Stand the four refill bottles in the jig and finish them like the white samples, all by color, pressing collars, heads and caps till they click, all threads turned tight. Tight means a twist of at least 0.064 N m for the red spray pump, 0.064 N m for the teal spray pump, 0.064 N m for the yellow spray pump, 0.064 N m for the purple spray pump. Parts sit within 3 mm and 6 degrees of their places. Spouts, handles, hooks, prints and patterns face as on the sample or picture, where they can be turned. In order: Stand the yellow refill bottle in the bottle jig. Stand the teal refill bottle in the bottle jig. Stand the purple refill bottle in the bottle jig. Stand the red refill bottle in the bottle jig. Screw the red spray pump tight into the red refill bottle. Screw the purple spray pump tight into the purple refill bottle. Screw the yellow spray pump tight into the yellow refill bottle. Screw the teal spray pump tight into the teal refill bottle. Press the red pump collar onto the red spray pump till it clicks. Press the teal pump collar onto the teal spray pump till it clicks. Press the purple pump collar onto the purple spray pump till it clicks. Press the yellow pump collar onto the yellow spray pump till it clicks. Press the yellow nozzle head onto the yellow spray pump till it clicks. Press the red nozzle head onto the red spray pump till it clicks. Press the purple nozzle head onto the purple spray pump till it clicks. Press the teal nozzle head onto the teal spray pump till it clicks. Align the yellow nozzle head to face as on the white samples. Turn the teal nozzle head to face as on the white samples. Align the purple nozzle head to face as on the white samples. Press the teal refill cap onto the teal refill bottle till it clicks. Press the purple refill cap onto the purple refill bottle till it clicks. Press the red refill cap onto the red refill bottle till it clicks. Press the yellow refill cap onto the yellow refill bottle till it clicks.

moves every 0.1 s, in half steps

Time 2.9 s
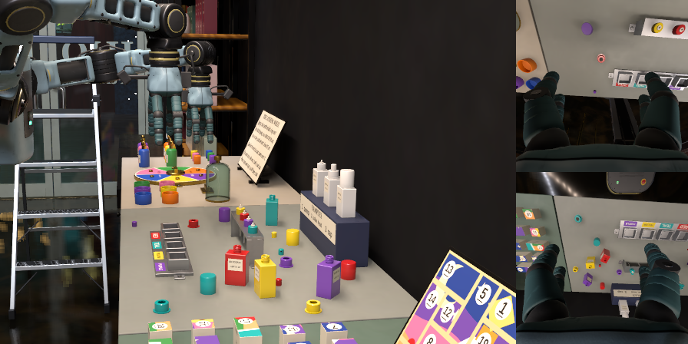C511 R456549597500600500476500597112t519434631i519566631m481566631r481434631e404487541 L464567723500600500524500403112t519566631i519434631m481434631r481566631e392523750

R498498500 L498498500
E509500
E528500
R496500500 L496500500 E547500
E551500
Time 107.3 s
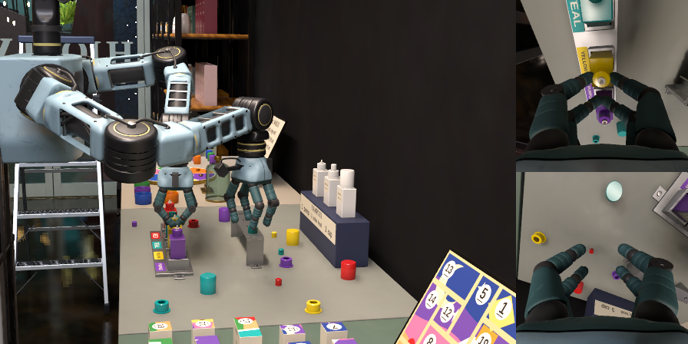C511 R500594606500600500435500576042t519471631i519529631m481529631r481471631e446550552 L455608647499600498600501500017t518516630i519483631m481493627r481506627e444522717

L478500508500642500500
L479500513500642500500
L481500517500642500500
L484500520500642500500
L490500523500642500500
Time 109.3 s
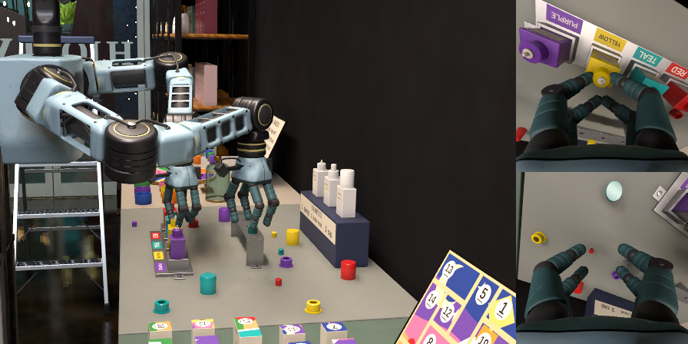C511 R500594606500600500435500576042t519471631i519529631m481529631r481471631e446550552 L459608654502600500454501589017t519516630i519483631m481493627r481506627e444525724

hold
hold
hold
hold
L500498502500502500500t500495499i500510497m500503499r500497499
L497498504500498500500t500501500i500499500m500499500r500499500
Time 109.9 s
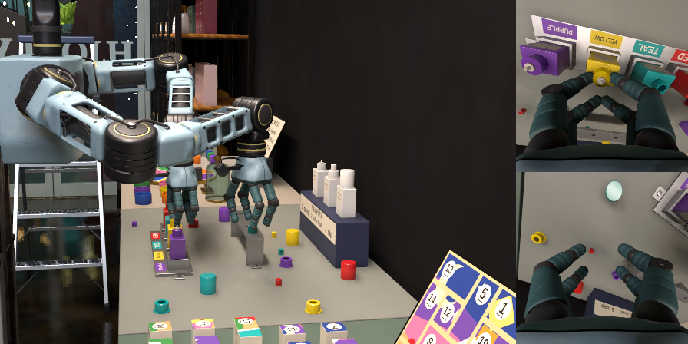C511 R500594606500600500435500576042t519471631i519529631m481529631r481471631e446550552 L459608653502600500465501593018t519516630i519483631m481493627r481506627e444525723

L497500508500470500500t500502500i500498500m500498500r500502500
L492500511500434500500t500504500i500496500m500496500r500504500
L487498514500402500500t500509500i500492500m500488502r500513502
L483498513500384500500m500486503r500515503
L481498513500376500500t500504500i500496500m500487503r500514503
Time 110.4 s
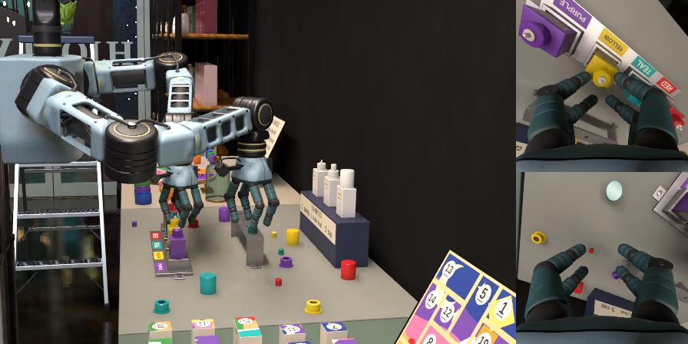C511 R500594606500600500435500576042t519471631i519529631m481529631r481471631e446550552 L458608655502600501424501565033t519525631i519475631m481483629r481516629e444525725

L480498509500374498500t500501500r500509502
L479498506500374498500m500495501r500506501e500494500
L479498502500376500500e500494498
L482498501500390500500m500498500e501494496
L484500499500410500500e501496496
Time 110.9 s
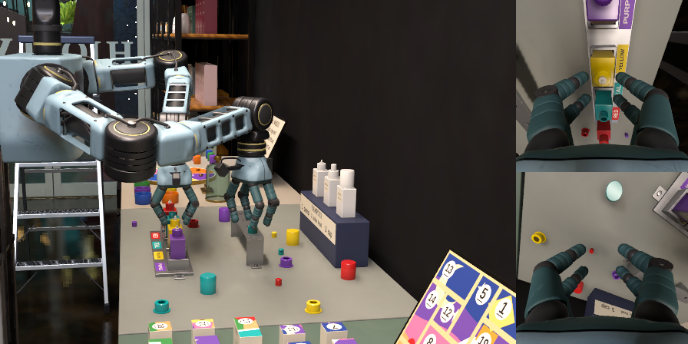C511 R500594606500600500435500576042t519471631i519529631m481529631r481471631e446550552 L454608656501600502403501476036t519526631i519474631m481475631r481525631e444523725

L488500498500442500500
hold
hold
L498498502
hold
Lt500495500i500506499m500506500r500495500
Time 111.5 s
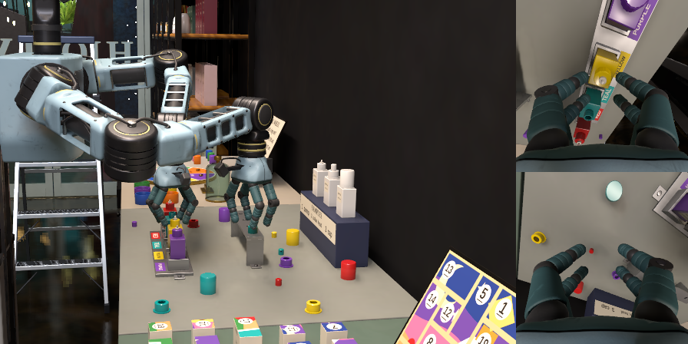C511 R500594606500600500435500576042t519471631i519529631m481529631r481471631e446550552 L453608656500600503412501452036t519526631i519474631m481474631r481526631e444523724

Lt500489500i500512499m500512500r500489500
L495498503500502500500t500489500i500512500
Lt500490500i500510500m500510500r500489500
Lt500496498i500507497m500506497r500494497
Lt500489495i500519491m500516492r500485493
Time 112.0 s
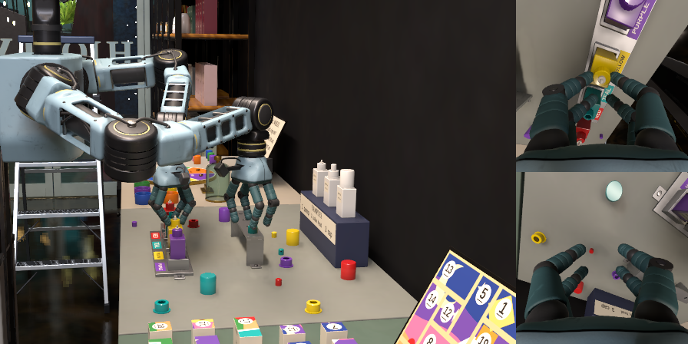C511 R500594606500600500435500576042t519471631i519529631m481529631r481471631e446550552 L453608656500600503412501453019t519517632i519482632m481487631r481513630e444523725

L499500504500506500500t500482490i500530483m500524485r500477486
L503500505498536500500m500520488
L507500505498566500500t500479491i500531484m500518490r500481490
L509500504500582498500i500531483r500482490
L509500504500582498500
